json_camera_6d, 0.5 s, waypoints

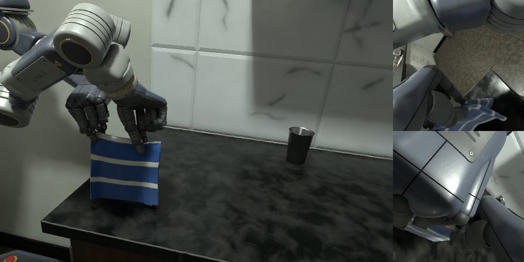R -106 29 549, 12 95 29, 32 -32 89, 0, tips 15 37 126, 19 52 126, 6 45 63, -11 43 56, -22 42 51. L -210 15 560, 12 95 29, 32 -31 90, 2, tips 14 -26 124, 18 -42 122, 6 -44 68, -10 -41 60, -21 -40 54. Camera 1219, 7 -93 -36
{"right": {"position": [-0.106, 0.029, 0.549], "rotation": [-0.939, 0.015, 0.344, 0.322, -0.317, 0.892], "gripper": 0.000, "thumb": [0.015, 0.037, 0.126], "index": [0.019, 0.052, 0.126], "middle": [0.006, 0.045, 0.063], "ring": [-0.011, 0.043, 0.056], "little": [-0.022, 0.042, 0.051]}, "left": {"position": [-0.210, 0.015, 0.560], "rotation": [-0.940, 0.013, 0.341, 0.320, -0.310, 0.895], "gripper": 0.002, "thumb": [0.014, -0.026, 0.124], "index": [0.018, -0.042, 0.122], "middle": [0.006, -0.044, 0.068], "ring": [-0.010, -0.041, 0.060], "little": [-0.021, -0.040, 0.054]}}

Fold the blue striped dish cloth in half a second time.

{"right": {"position": [-0.084, 0.027, 0.626], "rotation": [-0.939, 0.015, 0.344, 0.322, -0.317, 0.892], "gripper": 0.000, "thumb": [0.016, 0.051, 0.121], "index": [0.019, 0.039, 0.121], "middle": [0.006, 0.045, 0.063], "ring": [-0.011, 0.043, 0.055], "little": [-0.022, 0.041, 0.051]}, "left": {"position": [-0.188, 0.015, 0.638], "rotation": [-0.943, 0.015, 0.333, 0.312, -0.312, 0.898], "gripper": 0.000, "thumb": [0.015, -0.032, 0.123], "index": [0.018, -0.042, 0.122], "middle": [0.006, -0.044, 0.068], "ring": [-0.010, -0.042, 0.059], "little": [-0.021, -0.040, 0.054]}}
